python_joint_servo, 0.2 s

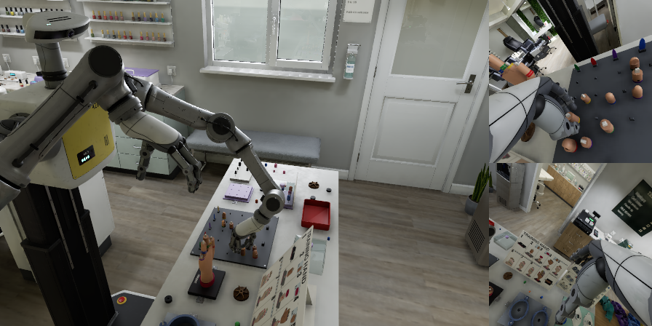R joints 69 75 -25 117 -100 102 -128, 514 -259 573, 0 0 -100, 100 0 0, 104, tips 9 -10 133, 25 112 135, 7 113 135, -11 113 131. L joints 69 24 -123 41 -26 71 35, 582 134 30, 0 0 -100, 85 52 0, 23, tips 15 -31 134, 26 -71 135, 7 -70 135, -11 -43 72. Torso joints 886. Base. Camera 811 -812 951, -20 85 -49, 97 24 1
right.servo_j([1.209, 1.309, -0.431, 2.047, -1.744, 1.779, -2.226])
right.gripper.move(0.104)
right.move_thumb(0.009, -0.010, 0.133)
right.move_index(0.025, 0.112, 0.135)
right.move_middle(0.007, 0.113, 0.135)
right.move_ring(-0.011, 0.113, 0.131)
left.servo_j([1.213, 0.424, -2.145, 0.712, -0.448, 1.236, 0.616])
left.gripper.move(0.023)
left.move_thumb(0.015, -0.031, 0.134)
left.move_index(0.026, -0.071, 0.135)
left.move_middle(0.007, -0.070, 0.135)
left.move_ring(-0.011, -0.043, 0.072)
torso.move(0.886)
base.move(0.000, 0.000, 0.000)

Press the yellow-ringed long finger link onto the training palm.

left.gripper.move(0.015)
left.move_thumb(0.016, -0.035, 0.134)
left.move_index(0.026, -0.067, 0.135)
left.move_middle(0.007, -0.065, 0.135)
left.move_ring(-0.011, -0.044, 0.071)
